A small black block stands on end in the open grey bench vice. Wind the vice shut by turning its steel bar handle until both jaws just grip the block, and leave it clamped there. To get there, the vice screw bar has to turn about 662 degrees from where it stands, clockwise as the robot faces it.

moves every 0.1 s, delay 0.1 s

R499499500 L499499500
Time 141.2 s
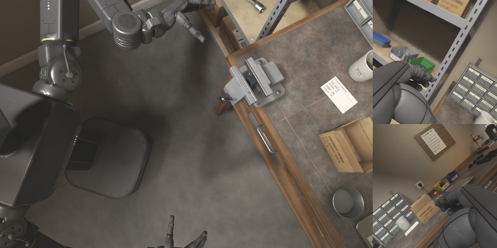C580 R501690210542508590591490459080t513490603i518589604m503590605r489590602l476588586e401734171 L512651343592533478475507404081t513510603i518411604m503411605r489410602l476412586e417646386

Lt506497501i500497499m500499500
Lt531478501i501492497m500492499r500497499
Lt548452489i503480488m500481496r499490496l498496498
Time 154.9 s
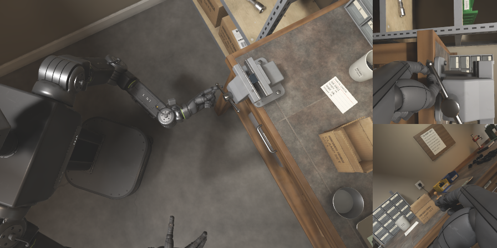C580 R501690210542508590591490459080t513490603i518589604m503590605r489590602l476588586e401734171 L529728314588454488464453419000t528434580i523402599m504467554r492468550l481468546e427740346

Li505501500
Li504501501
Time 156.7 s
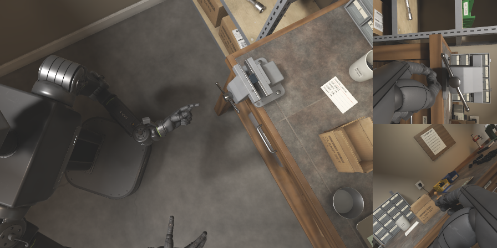C580 R501690210542508590591490459080t513490603i518589604m503590605r489590602l476588586e401734171 L505729296588455488465453419000t528434580i525408602m504467554r492468550l481468546e408747332

hold
hold
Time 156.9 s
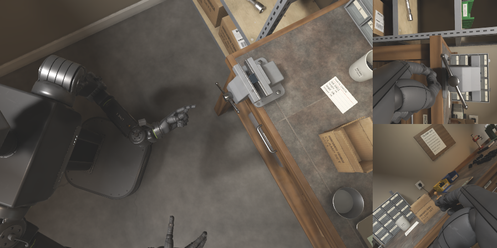C580 R501690210542508590591490459080t513490603i518589604m503590605r489590602l476588586e401734171 L503728295588454488464453419000t528434580i525408602m504467554r492468550l481468546e405747331

hold
hold
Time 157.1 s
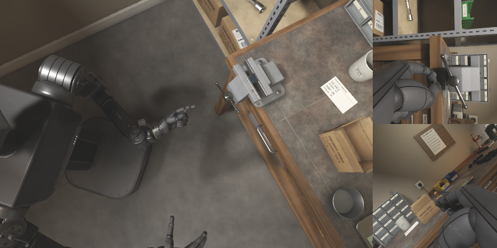C580 R501690210542508590591490459080t513490603i518589604m503590605r489590602l476588586e401734171 L503728295588454488464453419000t528434580i525408602m504467554r492468550l481468546e405747331

hold
hold
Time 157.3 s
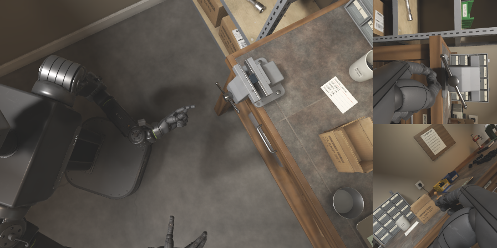C580 R501690210542508590591490459080t513490603i518589604m503590605r489590602l476588586e401734171 L503728295588454488464453419000t528434580i525408602m504467554r492468550l482468546e405747331

hold
hold
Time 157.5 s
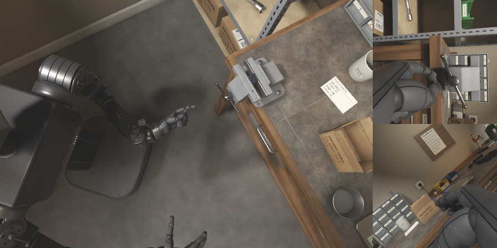C580 R501690210542508590591490459080t513490603i518589604m503590605r489590602l476588586e401734171 L503728295588454488464453419000t528434580i525408602m504467554r492468550l482468546e405747331

hold
hold
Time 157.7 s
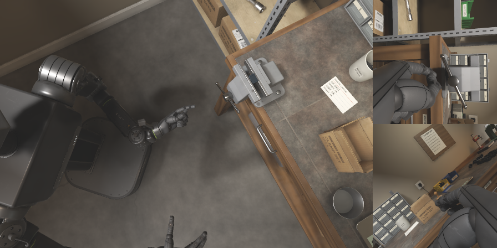C580 R501690210542508590591490459080t513490603i518589604m503590605r489590602l476588586e401734171 L503728295588454488464453419000t528434580i525408602m504467554r492468550l481468546e405747331

done
